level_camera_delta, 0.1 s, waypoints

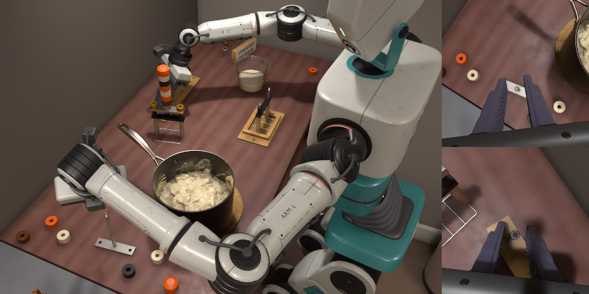R -193 910 1127, -39 90 -20, -44 0 90, 32. L -254 770 618, -11 90 43, 97 0 24, 26. Base. Camera 941, 0 69 72, 100 0 0

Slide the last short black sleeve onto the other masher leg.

R501499500500501500468 L500501501501499501500 B500500499
